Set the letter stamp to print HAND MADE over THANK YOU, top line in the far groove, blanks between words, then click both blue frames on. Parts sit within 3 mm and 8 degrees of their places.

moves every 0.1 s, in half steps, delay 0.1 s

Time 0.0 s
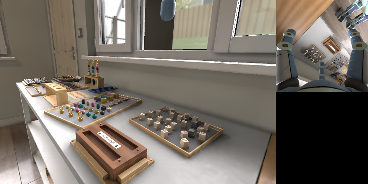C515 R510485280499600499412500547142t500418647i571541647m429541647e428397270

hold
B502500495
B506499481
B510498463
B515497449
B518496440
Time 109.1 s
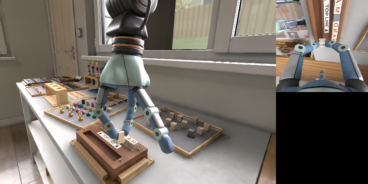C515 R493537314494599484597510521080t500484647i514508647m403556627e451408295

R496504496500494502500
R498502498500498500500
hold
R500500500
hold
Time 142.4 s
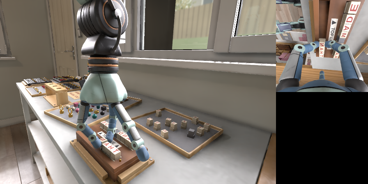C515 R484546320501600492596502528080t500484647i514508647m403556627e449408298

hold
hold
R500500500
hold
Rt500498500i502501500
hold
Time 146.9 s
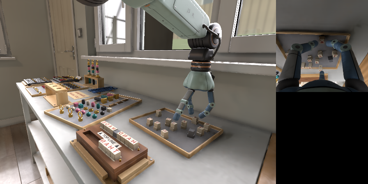C515 R552549367500600500519500402087t500479647i518510647m403556627e483465318

R502514500
hold
hold
hold
Rt500503500i498499500
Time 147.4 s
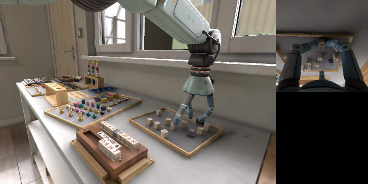C515 R552553367500600500519500402087t500479647i518510647m403556627e483467319

hold
Rt500503500
Rt500504499i498499500
hold
Ri498499500
Rt500501500
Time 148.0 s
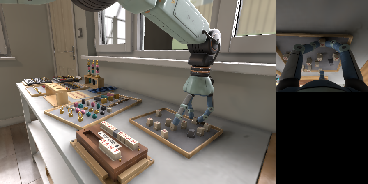C515 R552552367500600500519500402081t500484647i516509647m403556627e483467319

Rt500502500
Ri499498500
Rt500503500
Rt500502500
Ri498497500
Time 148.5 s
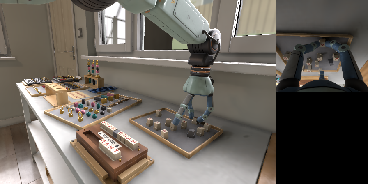C515 R552552367500600500519500402080t500485647i515509647m403556627e483467319

R500498500t500501499i498496499
R500482500
R496464498500496500500
R479454488498480502500
R460452474496462502500
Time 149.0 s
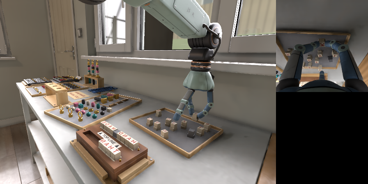C515 R551547367500600500522500403080t500484647i515508648m403556627e483464318

R436458459494448501500
R415468449492438503500
R405478444491440505500
R401482442493442505500
R401486442493446507500
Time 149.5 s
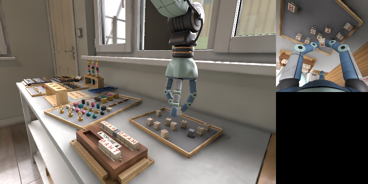C515 R530538354499600494568496426080t500484647i515508648m403556627e472436313

R401490442493450507500
R401494442493452507500
R399496441493450507500
R399498443493448509500
R403500446493448509500
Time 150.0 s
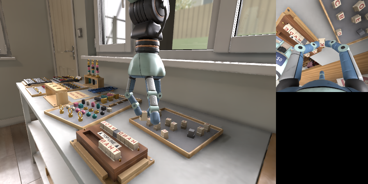C515 R503536337498599488594498467080t500484647i515508648m403556627e457416305

R414504453495448510500
R426506458495450512500
R443508468495456512500
R460508480495464508500
R473510485497476506500
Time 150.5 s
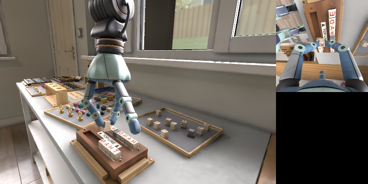C515 R483537326496598483599506512080t500484647i515508648m403556627e447407300

R483510490500486504500
R490506495
hold
hold
hold
hold
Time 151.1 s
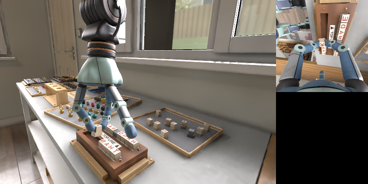C515 R479539324496598482597508522080t500484647i515508648m403556627e445407299

R502510500500504498500
R502520500503508494500
R502522500503506494500
R502516498
R500510498
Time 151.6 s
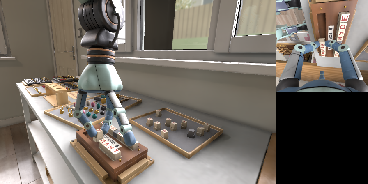C515 R480542324498599483598505518080t500484647i515508648m403556627e447408301

R500506500
R502504502
R504504504
R504504502
R502504498502500498500
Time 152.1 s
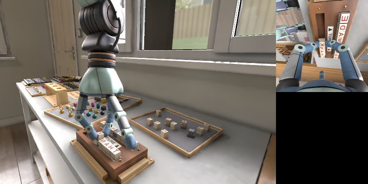C515 R480544324498599483598505518080t500484647i515508648m403556627e448409302

R498506496507500493500
R497508492513500487500
R499506490517502488500
R501504488519502492500
R501506492514500499500
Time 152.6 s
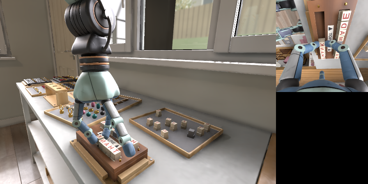C515 R480546322506600495598495517081t500484647i515508648m403556627e446407298

R502506496512500505500
hold
R502502500502500502500
hold
R500500500
